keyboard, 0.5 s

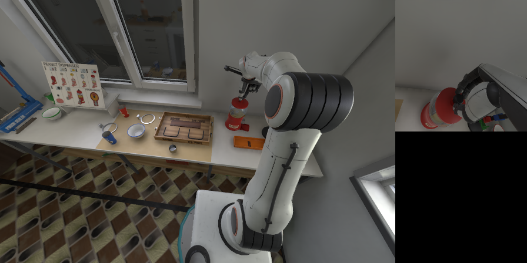R 287 528 701, -1 100 0, 58 0 82, 22, tips 21 44 176, 33 88 177, 8 87 177, -15 61 79, -31 59 72. Base. Camera 1589, 0 79 62, 100 0 0

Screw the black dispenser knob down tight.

> e42 x15 thumb -1 -6 1 index 0 2 0 middle 0 2 1
